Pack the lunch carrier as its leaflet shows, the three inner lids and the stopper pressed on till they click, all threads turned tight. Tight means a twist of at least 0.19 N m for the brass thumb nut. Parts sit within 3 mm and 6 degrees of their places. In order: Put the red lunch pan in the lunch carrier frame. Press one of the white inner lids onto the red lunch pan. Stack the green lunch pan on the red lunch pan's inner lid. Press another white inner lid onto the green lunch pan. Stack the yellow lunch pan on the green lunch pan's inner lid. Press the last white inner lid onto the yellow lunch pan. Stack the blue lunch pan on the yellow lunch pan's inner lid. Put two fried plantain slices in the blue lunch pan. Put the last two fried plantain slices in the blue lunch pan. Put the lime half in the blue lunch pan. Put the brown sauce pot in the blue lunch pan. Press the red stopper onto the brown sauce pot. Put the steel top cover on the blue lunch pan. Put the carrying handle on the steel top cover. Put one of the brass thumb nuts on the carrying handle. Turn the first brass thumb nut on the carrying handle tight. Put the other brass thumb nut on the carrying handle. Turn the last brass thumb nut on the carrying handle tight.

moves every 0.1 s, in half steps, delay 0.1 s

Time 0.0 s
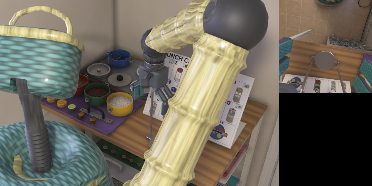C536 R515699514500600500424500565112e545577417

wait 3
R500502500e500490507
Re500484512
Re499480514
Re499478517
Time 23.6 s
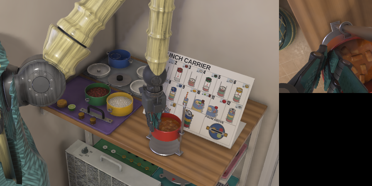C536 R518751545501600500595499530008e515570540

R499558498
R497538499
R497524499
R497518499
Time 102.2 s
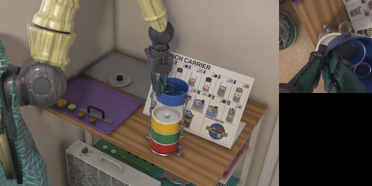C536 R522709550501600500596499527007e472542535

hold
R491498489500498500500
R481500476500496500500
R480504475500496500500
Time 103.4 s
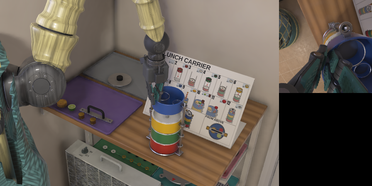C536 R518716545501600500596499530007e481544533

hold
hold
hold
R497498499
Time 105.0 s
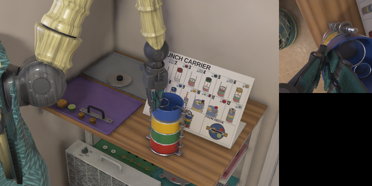C536 R518724545501600500596499530007e488548535

hold
hold
hold
R499500498
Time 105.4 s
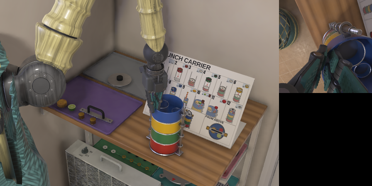C536 R518725545501600500596499530007e490550536

hold
R499504498
R500506500
R500508500
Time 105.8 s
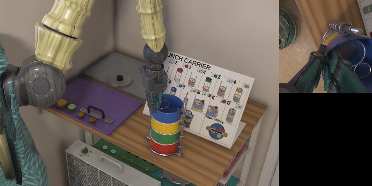C536 R518725545501600500596499530007e491550536

hold
hold
R500508500500500500514
hold
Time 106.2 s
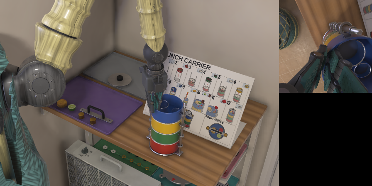C536 R518726545501600500595499530012e490551537

hold
hold
hold
R497504499
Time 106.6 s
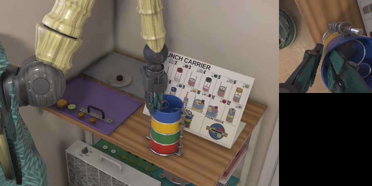C536 R518726545501600500595499530020e491551536

hold
hold
hold
R499482498
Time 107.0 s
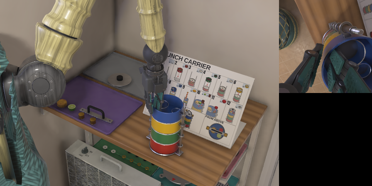C536 R518726545501600500596499530020e491551536

R497458499
R494438501e434460484
R485434507500498500500e427460483
R464454522500492500500
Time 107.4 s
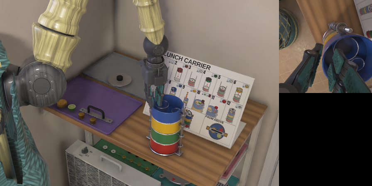C536 R517717545501600500595499530021e483545534

R440484540498488501500
R418512558498484501500
R403532568500480500507
R396544567501480502500
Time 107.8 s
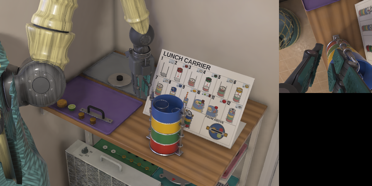C536 R503715555501600499592499539022e469542538

R394550568501480502510
R395556570501480502500
R397560569501478502506
R397562569502478503500
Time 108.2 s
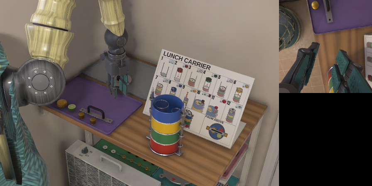C536 R481726570501600499585499553038e461549553

R398562568504480502506
R400562567504480502500
R399564565501480502506
R398566568501480502500
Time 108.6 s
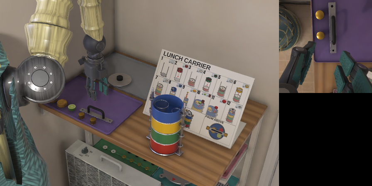C536 R460740584501600500576499565051e452560570

R398566568501480502504
R400566567502480503500
R404566565502482503500
R412564560502482503500
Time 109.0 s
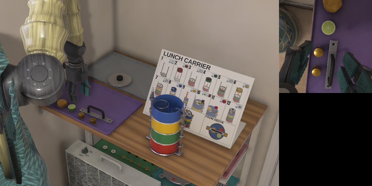C536 R438754599501600499565500576058e434575585

R420556553501484502500
R439542541503488501500
R460528526503492501500
R480512514
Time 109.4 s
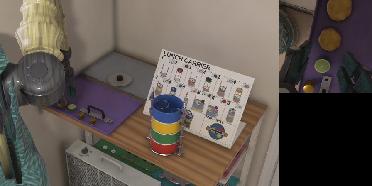C536 R423765609501600499557500582058e418587592

hold
hold
hold
hold
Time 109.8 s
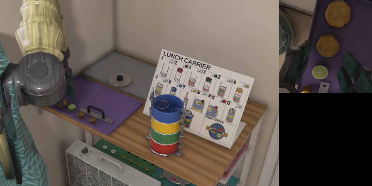C536 R422766610500600500557500582058e417589593

hold
R502500499
hold
R502500499
hold
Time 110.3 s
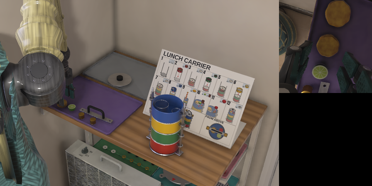C536 R422766610500600500557500582058e417589593

hold
hold
R498516501500498500494
R498534501
R499540503
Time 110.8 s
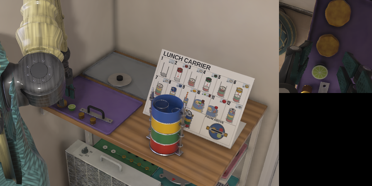C536 R422767610500600500556500583057e418590594

R499536503
R499520498
R499506498
hold
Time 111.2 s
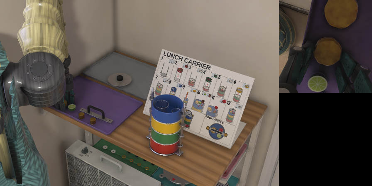C536 R422775610500600500556500583052e420597598

hold
R500500500500500500488
hold
hold
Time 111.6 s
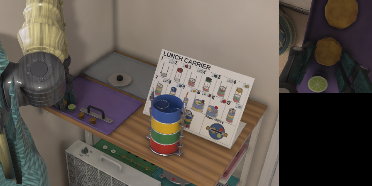C536 R422775610500600500556500583052e420597598

hold
hold
hold
R502480499
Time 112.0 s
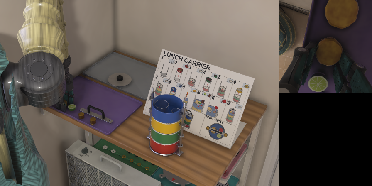C536 R422775610500600500556500583042e420597598

R505454497
R519426489
R533406478500502500500
R554398470
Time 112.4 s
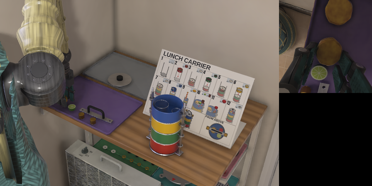C536 R424766609500600500556500583041e420588593

R570400461500502500500e548406436
R583404455e557410431
R588408452499502498500e550416428
R591414450e547424427
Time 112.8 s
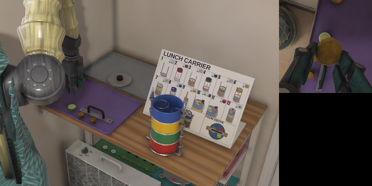C536 R438744602500600501557500582041e430568579

R593420449499502498500e545432427
R598426446497504499500
R602428444
R603432443499502498500
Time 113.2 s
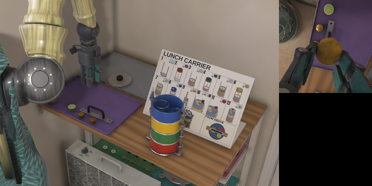C536 R458727591499600501559500581041e442552563

R603436443499502498500
R605440442499502498500
R608446440498504497500
R611452440
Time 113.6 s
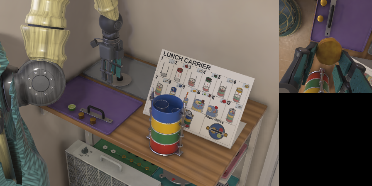C536 R480713578499600501560500580041e453542545

R613458439
R616468437499504498500
R616480437
R615500436e570508469
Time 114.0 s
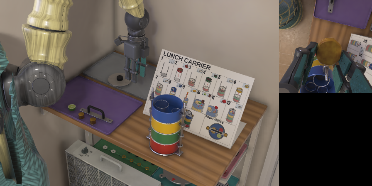C536 R504704565499600501562500579041e463537531

R608522442498502497500e583520483
R584548454e588534503
R559566469498502497500e582544521
R532564483
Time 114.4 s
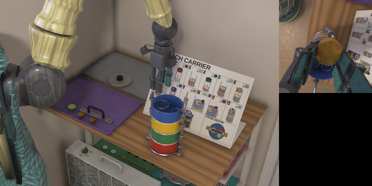C536 R525708553499600501563500578041e482541526

R512548493
R503524498
R499506498
hold
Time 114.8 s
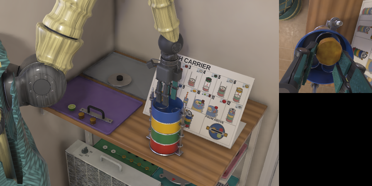C536 R530719550500600500563500578041e492548530

hold
R500514500
R502528499
R502532499
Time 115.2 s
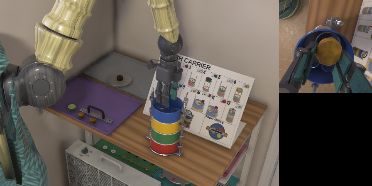C536 R530720550500600500563500578041e493549530

R500526500
R497514499
hold
hold
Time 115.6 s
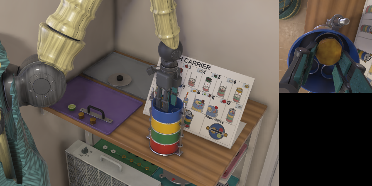C536 R530726550500600500563500577041e497552533

hold
R500500500500500500508
hold
hold
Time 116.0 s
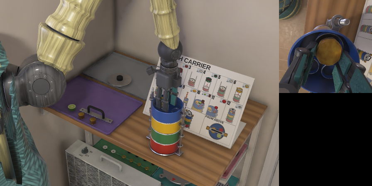C536 R530726550500600500563500578042e498553533

hold
hold
hold
R498478501
R496454500
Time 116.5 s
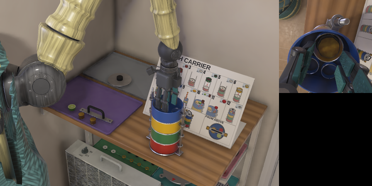C536 R530724550500600500563500578049e496552532

R486430504500498500500
R474416511500496500500
R451426527500490500500
R425448543500486500500e420466494
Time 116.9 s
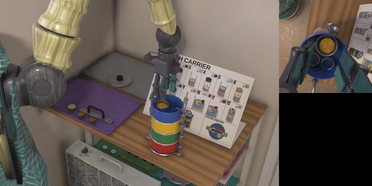C536 R526710552500600500561499579049e485544528

R406480557498480501500e431480513
R395504563498478501500
R389522564500478500500
R389534564501478502503
